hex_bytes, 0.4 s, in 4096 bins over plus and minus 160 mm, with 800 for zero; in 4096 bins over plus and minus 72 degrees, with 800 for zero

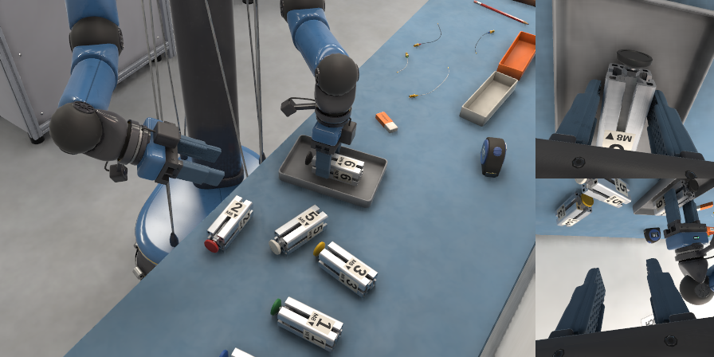R -92 671 662, 86 49 14, -15 -1 99, 44. L 123 841 837, 0 100 0, 41 0 91, 48. Camera 870, 0 73 69, 100 0 0

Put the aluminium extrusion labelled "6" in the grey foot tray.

80080080180080080088C7FE7FD75A800800800681
